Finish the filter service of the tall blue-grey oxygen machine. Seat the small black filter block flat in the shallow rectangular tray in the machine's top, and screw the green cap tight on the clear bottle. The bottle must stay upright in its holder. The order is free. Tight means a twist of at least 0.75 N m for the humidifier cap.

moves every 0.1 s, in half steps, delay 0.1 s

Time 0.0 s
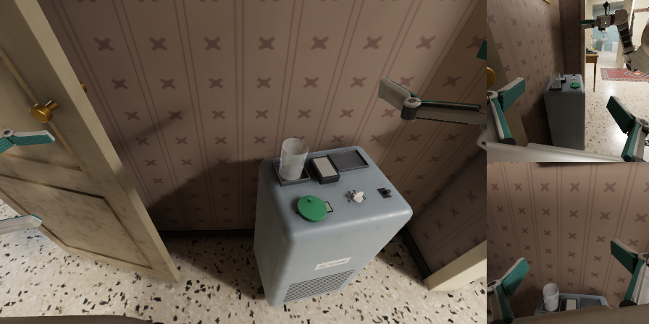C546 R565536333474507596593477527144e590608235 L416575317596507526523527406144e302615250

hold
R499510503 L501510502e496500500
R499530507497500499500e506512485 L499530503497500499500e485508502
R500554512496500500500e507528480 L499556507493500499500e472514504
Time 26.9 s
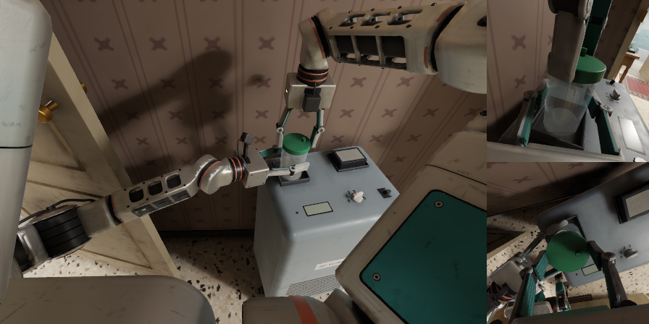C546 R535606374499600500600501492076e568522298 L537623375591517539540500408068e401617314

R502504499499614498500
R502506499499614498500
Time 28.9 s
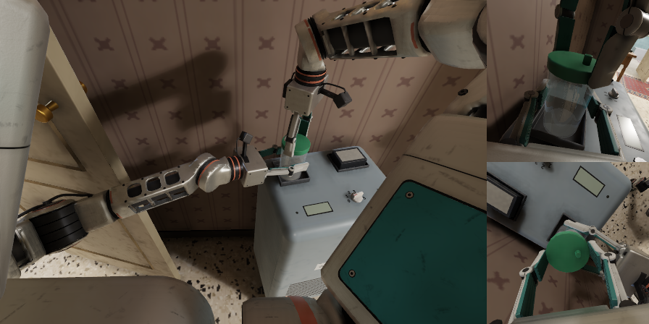C546 R535606374501600502445502417076e559514297 L537623375591517537537500407067e400615316

R503510498498516501500
R501500502500498500500 L501502502500500500500
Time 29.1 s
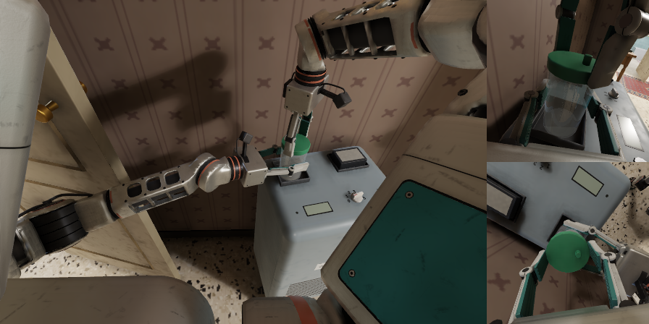C546 R535606374501600501443502418076e559514297 L537623375591517537537500407067e400615316

hold
hold
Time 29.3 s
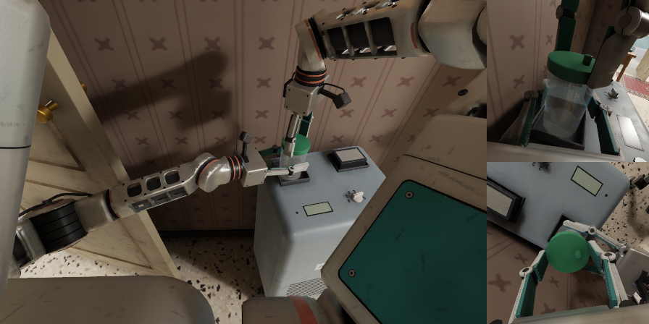C546 R535606374501600501442501418076e559514297 L537623375591517537537500407067e400615316

L500502500
hold
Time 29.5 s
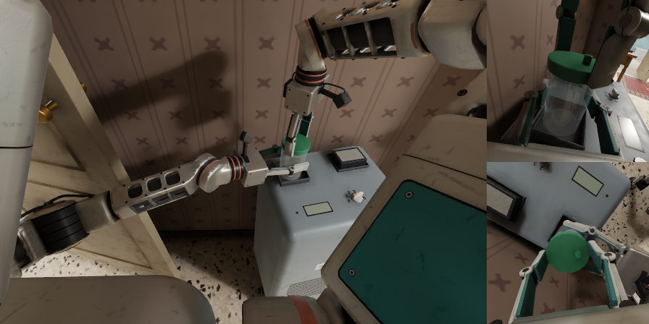C546 R535606374501600501443502418076e559514297 L537623375591517537538500407067e400615316

R500500500500496500530 L499502498500502500540
L499502498500502500540
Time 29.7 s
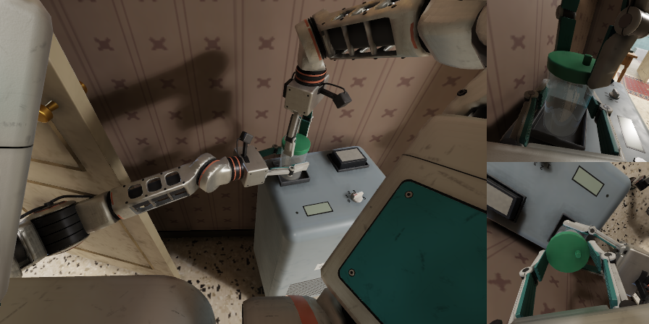C546 R535606375501600501443502418076e559514297 L537623375591517538538500408067e401616316

L499502498500502500540
L499500498500502500540
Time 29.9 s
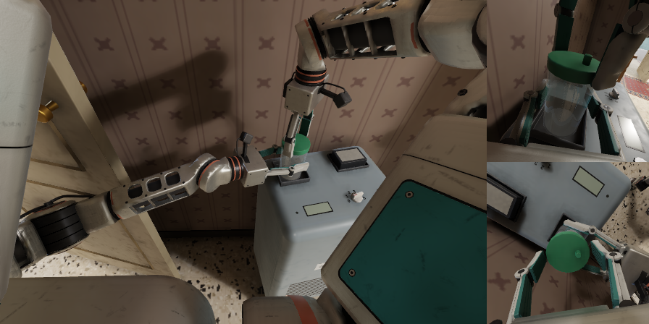C546 R535606375501600501444502417099e559514297 L537623375591517537538500407076e401616316

R500502500 L500500500498500501522
hold
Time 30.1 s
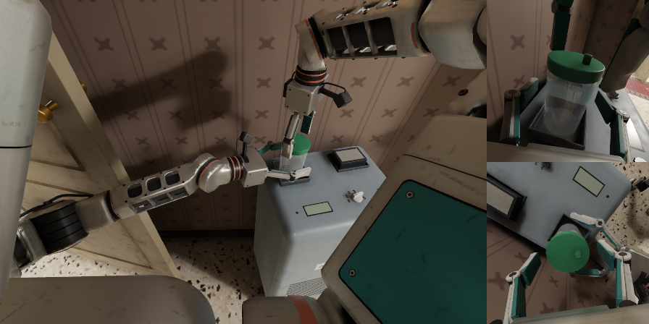C546 R535606375501600501444502417106e559514297 L537623375591517537537500407107e400615316

R500490500 L487498493
R500468500e512504493 L463494484500500500500
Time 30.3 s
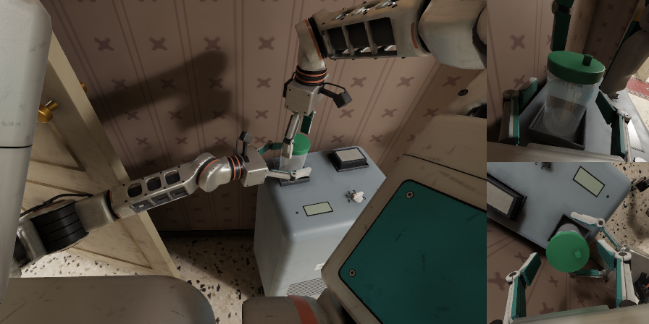C546 R535606374501600501444502417106e559514297 L537622375591517537538500407110e400615316

R497440495e522502483 L432490472
R495418482e531502474 L404484460
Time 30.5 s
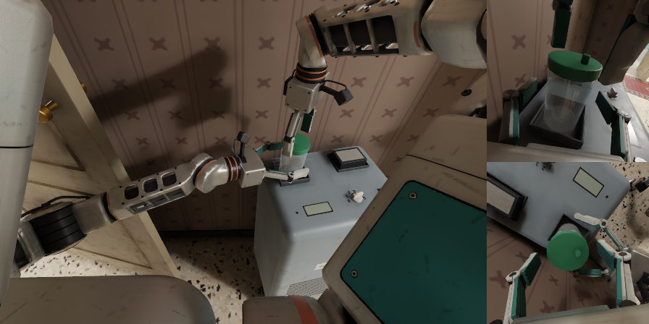C546 R535603374501600501444502417106e559514297 L534622374591517537538499407110e398617316

R493412463e537498463 L389480452
R490422441e549502452 L382478449
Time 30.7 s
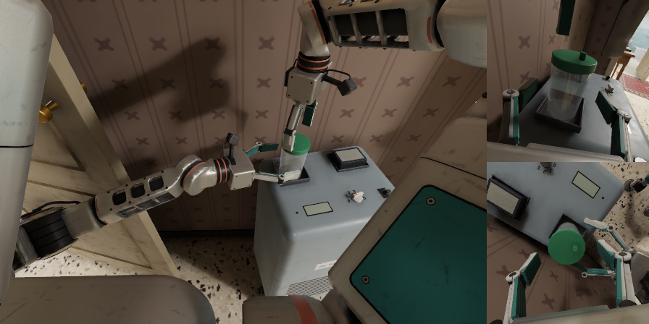C546 R535597373501600502444502417106e562514295 L526621371591517537538500407110e391621315

R489440431e552508450 L390480454
R491454430e547508453 L404484460
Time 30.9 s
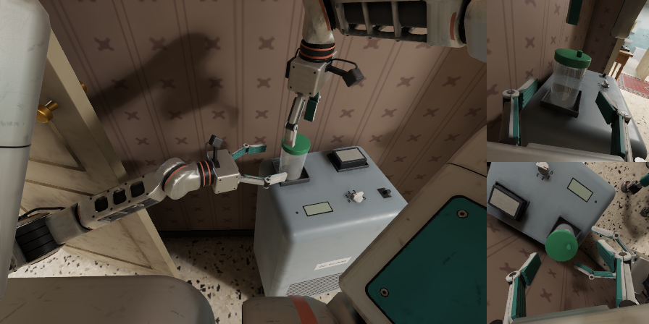C546 R534590368501600502444502417106e566514291 L517619367591517538538500408110e382626314

R492468445e531504465 L428488469
L456492483500502500500
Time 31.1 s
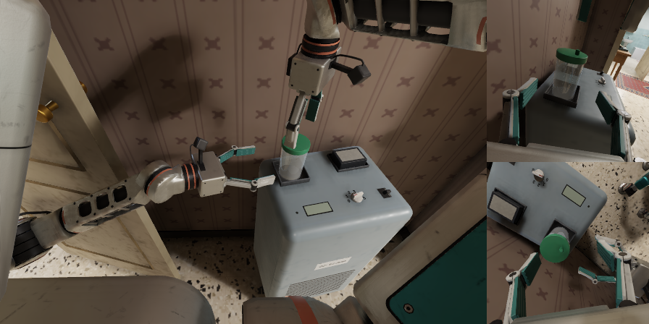C546 R533587363501600502444502417106e570515287 L509617364591517538538500408110e374629313

hold
R500500496
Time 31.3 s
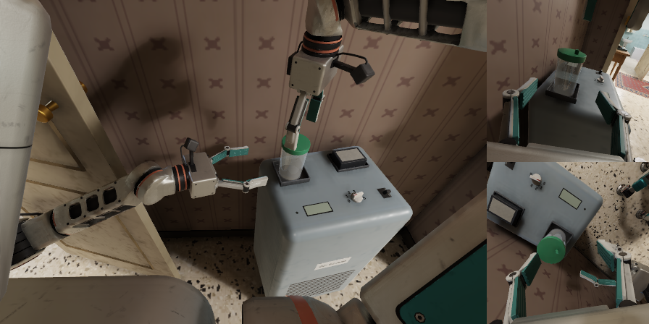C546 R533585360501600502444502417106e572515285 L506617362591517538538500408110e369629313

L499502498
hold
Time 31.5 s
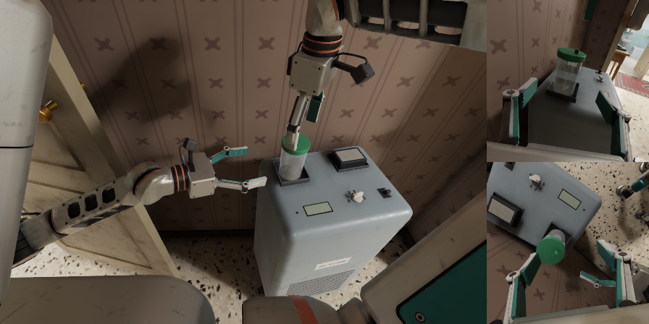C546 R533585360501600502444502417106e572515284 L505617362591517537538500407110e368629313

hold
hold
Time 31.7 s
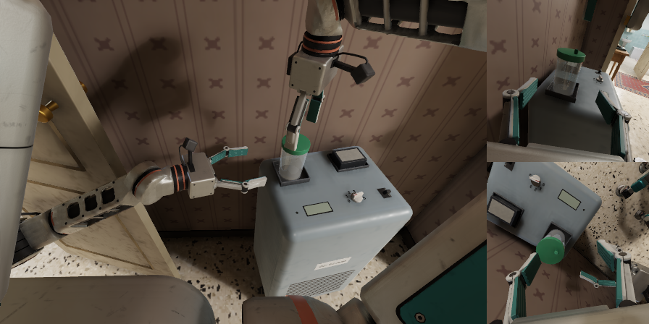C546 R533585360501600502444502417106e572515284 L505617362591517537538500407110e368629313

hold
hold
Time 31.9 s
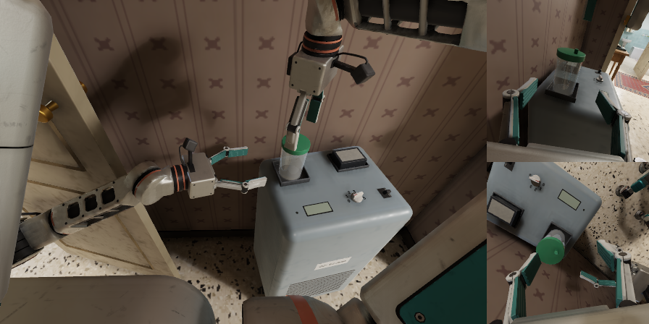C546 R533585360501600501444502417106e572515284 L505617362591517537537500407110e368629313

hold
hold
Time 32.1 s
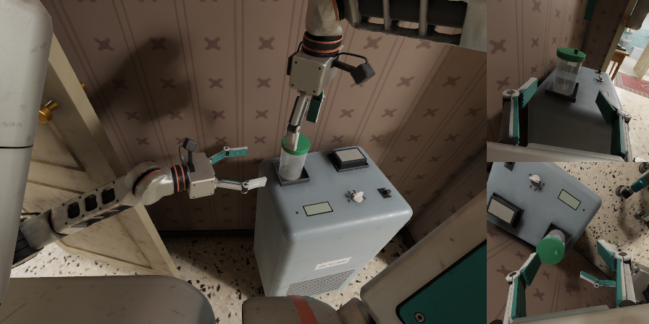C546 R533585360501600501444502417106e572515284 L505617362591517537537500407110e368629313

hold
hold
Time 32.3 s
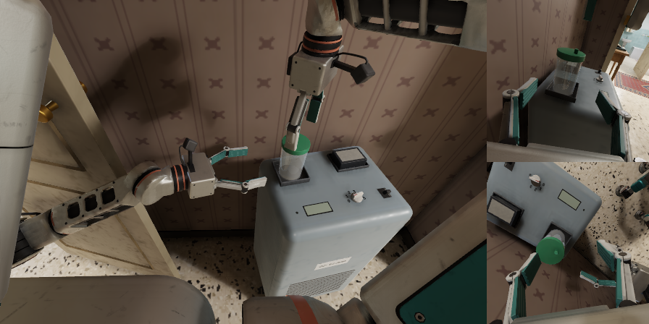C546 R533585360501600501444502417106e572515284 L505617362591517537537500407110e368629313

done
